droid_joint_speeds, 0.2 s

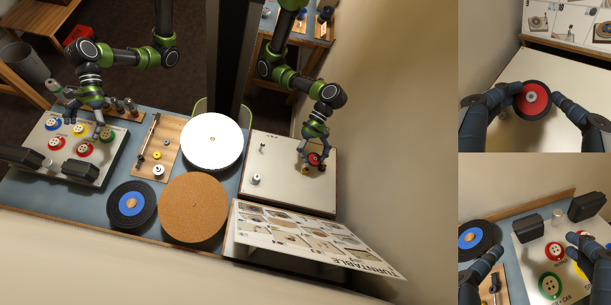R joints 29 6 122 47 -86 77, 589 -387 222, 72 -25 -64, -32 -95 0, 90, tips 0 -54 145, 12 53 146, -12 53 146. L joints 42 -7 127 48 -92 61, 479 437 153, 66 34 -67, 34 -93 -13, 46, tips 0 32 145, 12 -25 145, -12 -38 147. Torso joints 612. Base. Camera 862 110 889, -41 0 -91, -19 98 9

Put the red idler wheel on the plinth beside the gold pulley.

[0.00, 0.00, 0.00, 0.00, 0.00, 0.00, 0.29, 0.000, 0.000, 0.000, 0.000, 0.000, 0.000, 0.000, 0.000, 0.000, 0.47, -0.06, -0.10, 0.10, -0.03, -0.22, 0.75, 0.000, 0.000, 0.000, 0.000, 0.000, 0.000, 0.000, 0.000, 0.000, 0.000, 0.000, 0.000, 0.00]
